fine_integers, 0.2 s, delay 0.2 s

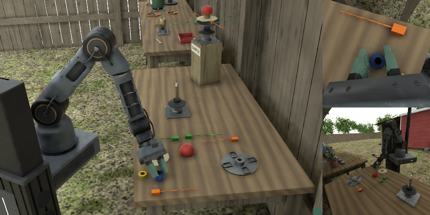R 131 -404 37, -35 -61 -71, -87 50 1, 31. Base. Camera -745 -894 848, 77 42 -48, 45 -89 -4
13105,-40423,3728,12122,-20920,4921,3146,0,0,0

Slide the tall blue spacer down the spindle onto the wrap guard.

13113,-40411,4619,12134,-20921,4912,13,0,0,-1
